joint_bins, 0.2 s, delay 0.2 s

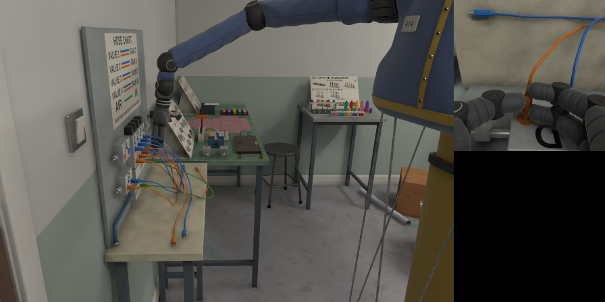R joints 89 62 -117 74 -54 5 25, 819 -704 138, 15 1 -99, 19 98 4, 3, tips 0 -16 160, 15 8 162, -15 10 162. Torso joints 912. Base. Camera 870 773 606, -22 -92 -32, -97 23 1

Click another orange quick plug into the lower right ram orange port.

128 128 128 128 128 128 128 0 128 129 127 128 127 127 128 127 127 128 128 128 128
